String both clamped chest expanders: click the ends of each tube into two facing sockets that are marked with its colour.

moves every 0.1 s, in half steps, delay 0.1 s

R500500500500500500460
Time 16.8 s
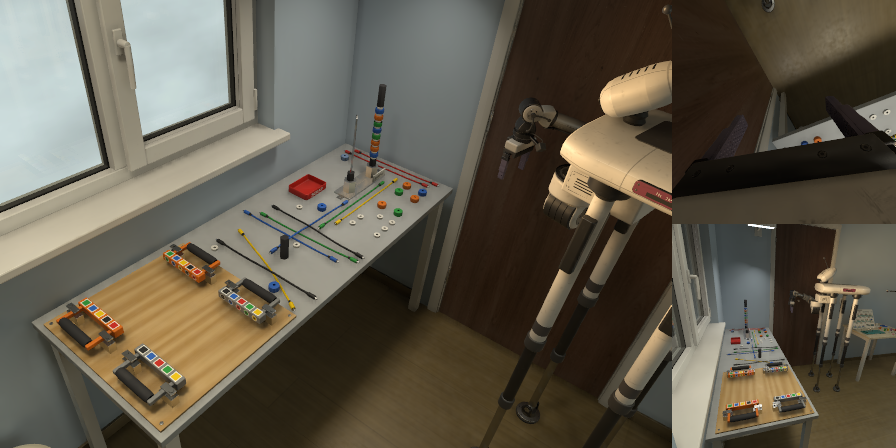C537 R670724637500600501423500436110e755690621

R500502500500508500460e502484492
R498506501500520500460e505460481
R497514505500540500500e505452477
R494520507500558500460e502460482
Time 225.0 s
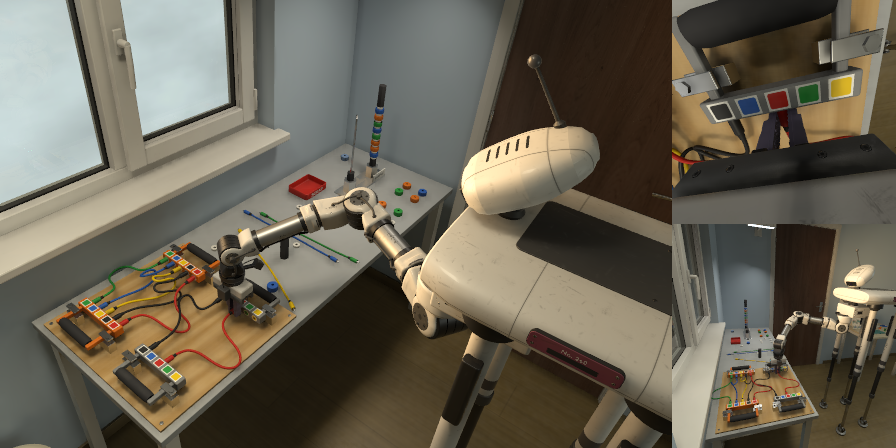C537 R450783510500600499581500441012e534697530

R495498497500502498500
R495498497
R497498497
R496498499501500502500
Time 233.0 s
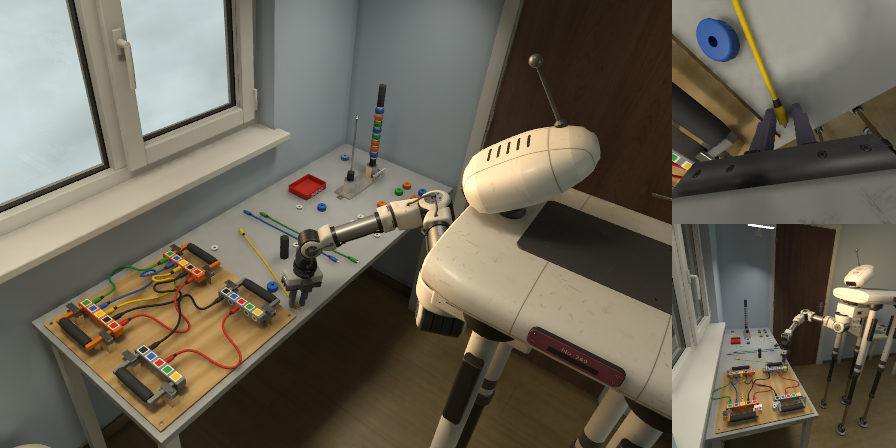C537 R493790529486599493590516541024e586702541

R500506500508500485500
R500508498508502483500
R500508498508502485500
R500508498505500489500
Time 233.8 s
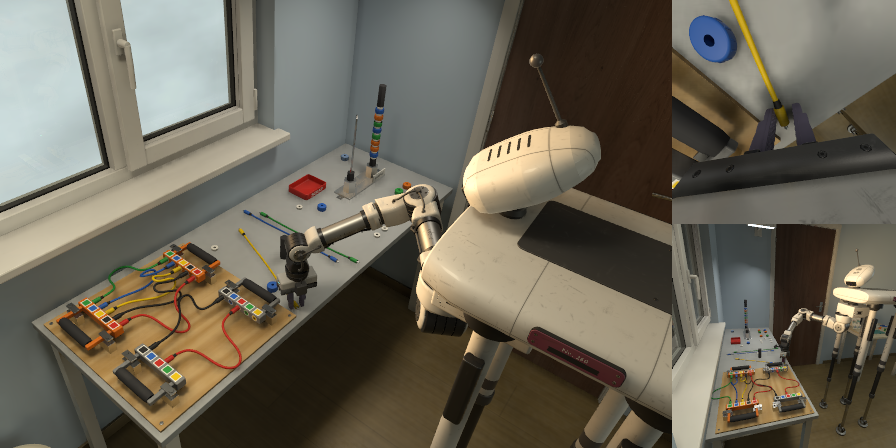C537 R493791529500600501591500541024e575698541

hold
hold
R500506498
hold
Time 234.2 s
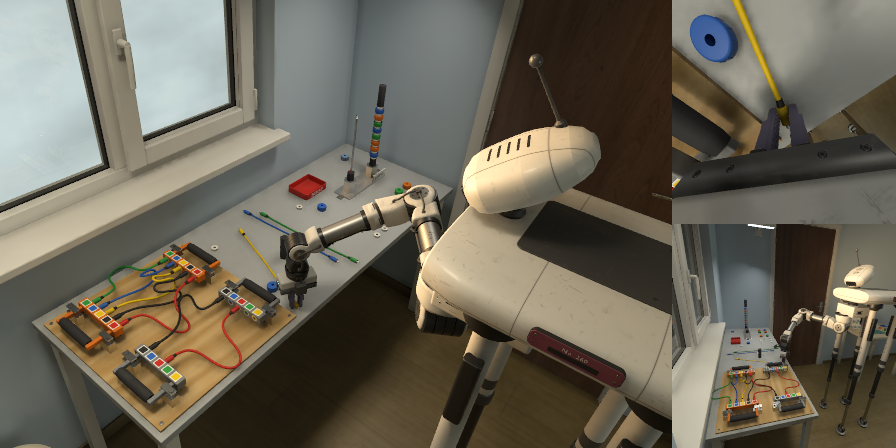C537 R493791529499600500591500541013e576698541

hold
R504506501
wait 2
R503482497500502498500
R500454492
R491410486500506500500
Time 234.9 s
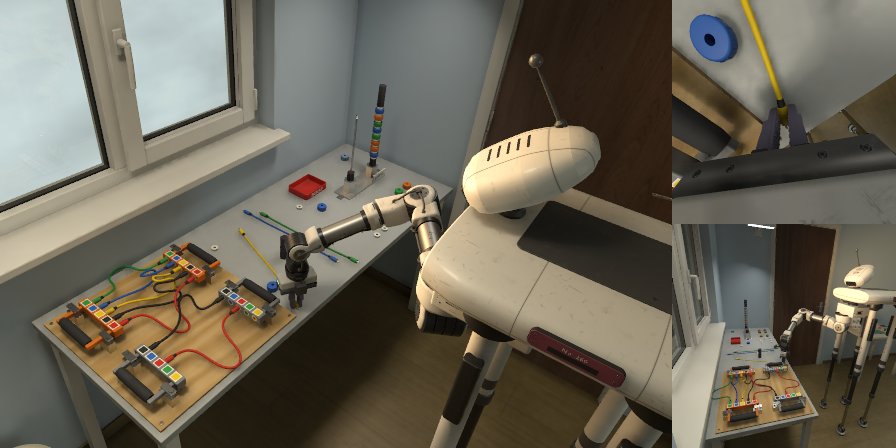C537 R493789528500600500592500540012e576696541

R490382483500508500500
R488364481500508500500
R489360479500508500500
R487360478498508500500e506436483
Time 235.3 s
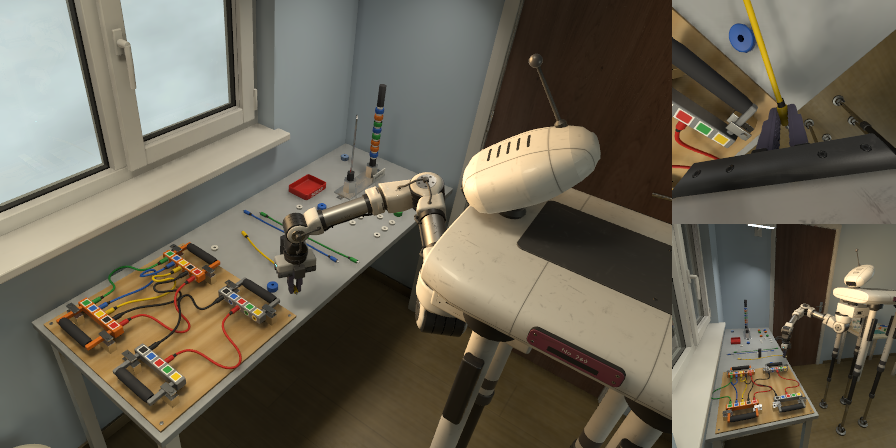C537 R491769526500600501593500536012e577686539

R487360478498508500500e504468491
R487360478498508500500e499486496
R489362479500510500500e491490496
R489360479500510500500e484468488
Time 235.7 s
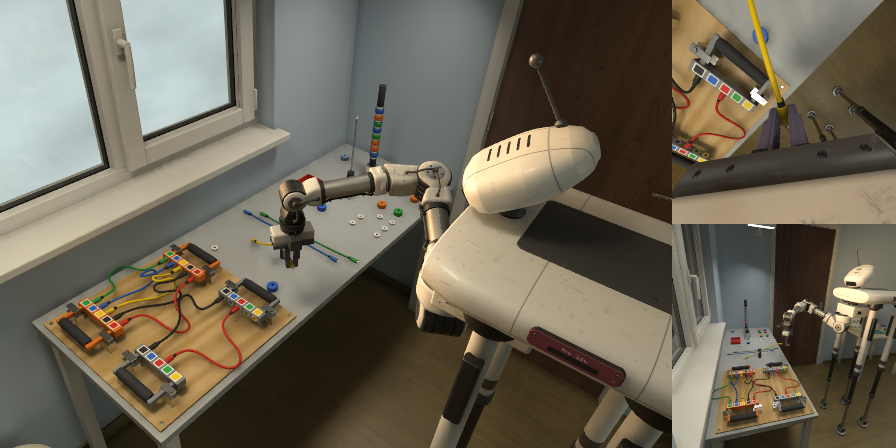C537 R489737521500600500595500530012e577676536

R488360481500510500500
R482360479498514500500
R474370478496520499500e460454476
R460400478492536498500e444478485
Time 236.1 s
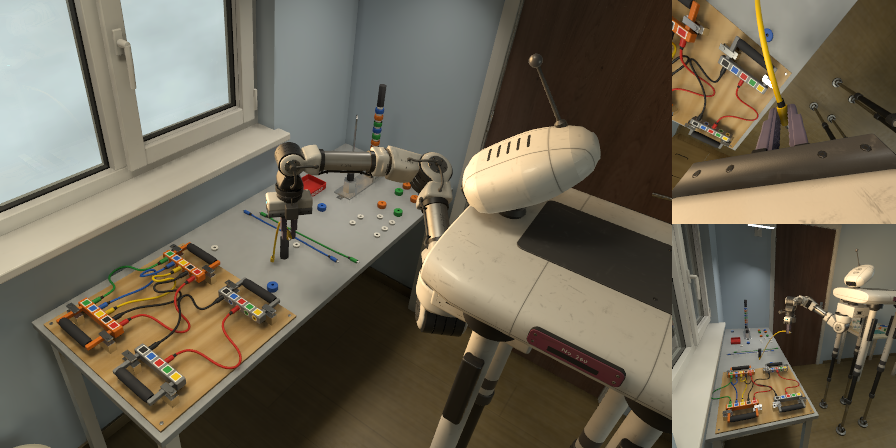C537 R487712517500600500597500524012e574668533

R447438481488550499500e440486486
R437474487488558499500e446488485
R437492489487560501500e451496489
R437500489487560503500e453518499
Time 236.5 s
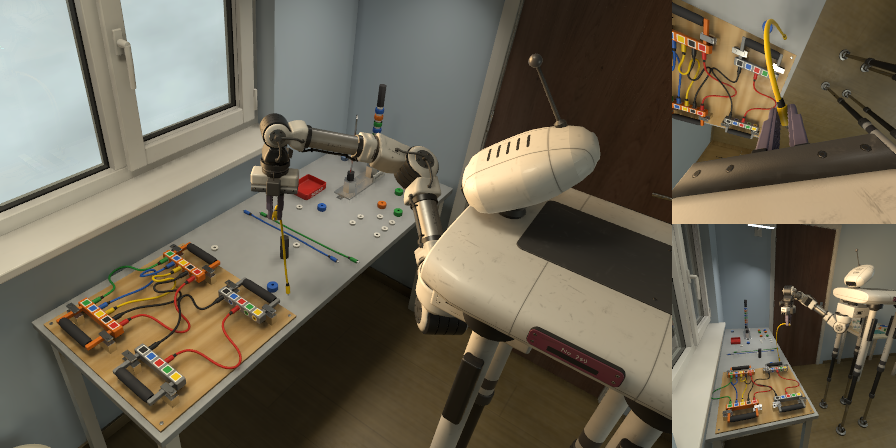C537 R475697513500600492599500488012e560663529

R433502487486560505500e457522500
R424506472484556509500e456516496
R415508451483550510500e455508490
R412514428483534512500e444530495
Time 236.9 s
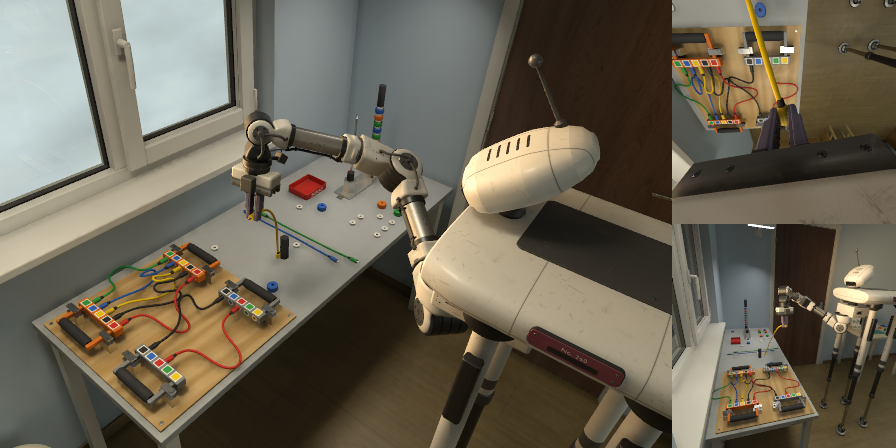C537 R463697510492598484589500454012e553666529

R414522410483518512500e437546498
R422534402482506514500e439548496
R429542401483502512500
R438556405485500513500
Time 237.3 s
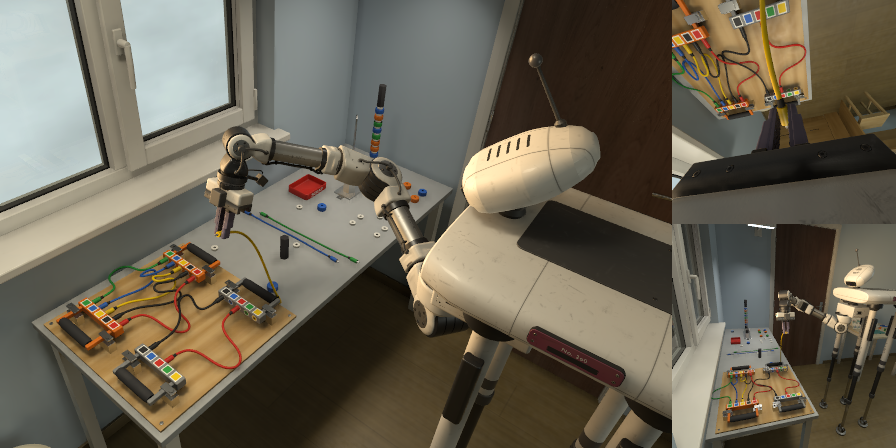C537 R444703491480594473580500440012e539675527

R445570411487500511500
R455584422489500510500e470536497
R463594430492500506500
R473604440
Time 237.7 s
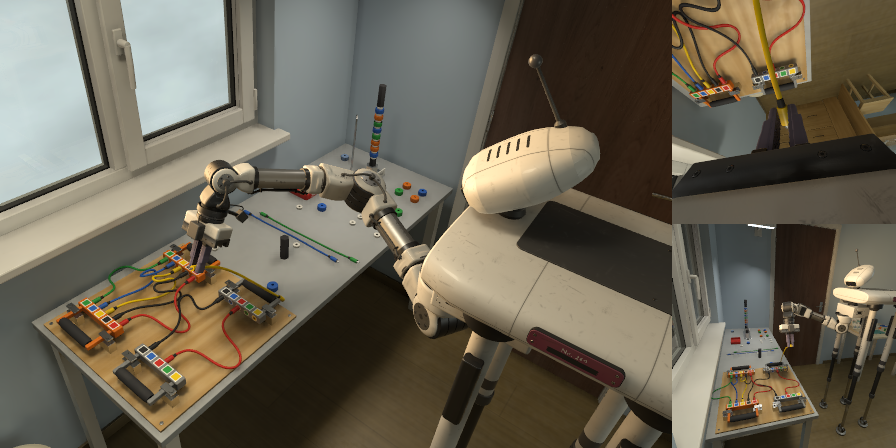C537 R435715476474590465580500439012e533681526

R481612448502500500500
R487616458505500497500
R494618464510500494500
R499620471520500486500
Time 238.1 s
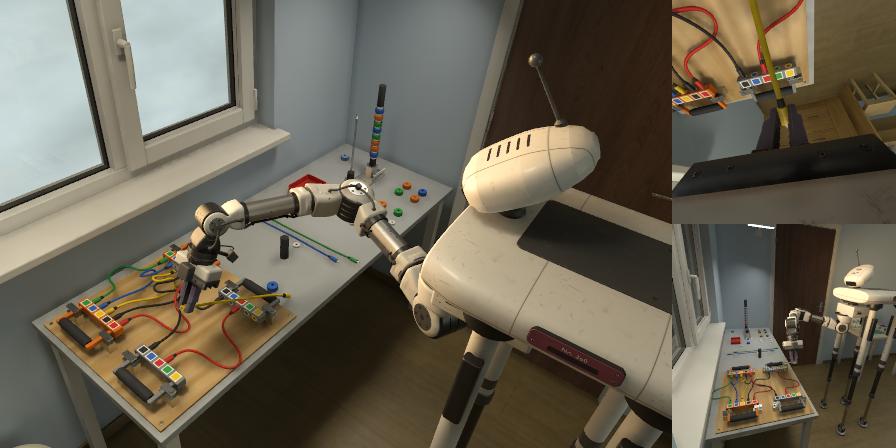C537 R430740464474590465580499439012e525690523

R503618478529500480500
R508610485537500474500
R510596494540500470500
R509574498535500473500
